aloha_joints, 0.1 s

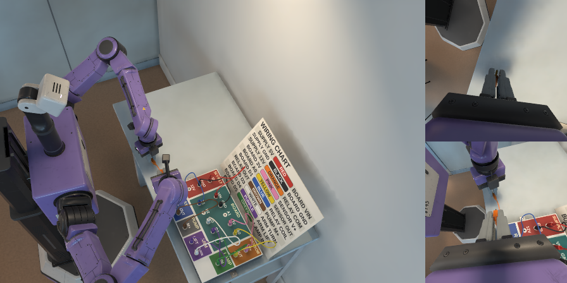R joints 155 74 46 126 -12 -77 149, 378 -151 178, 0 71 -71, 100 5 5, 10. L joints 120 22 75 115 -39 -90 42, 364 2 46, 0 -1 -100, 94 33 0, 10. Torso joints 552. Base. Camera 256 -811 1454, 22 49 -84, 95 -32 6
[2.100, 0.391, 1.305, 2.014, -0.680, -1.572, 0.739, 0.11, 2.712, 1.288, 0.800, 2.191, -0.213, -1.341, 2.596, 0.11, 0.552, 0.000, 0.000, 0.000]

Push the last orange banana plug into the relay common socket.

[2.132, 0.546, 1.453, 1.965, -0.535, -1.645, 0.568, 0.00, 2.609, 1.246, 0.872, 2.116, -0.205, -1.346, 2.198, 0.00, 0.553, 0.000, 0.000, 0.000]
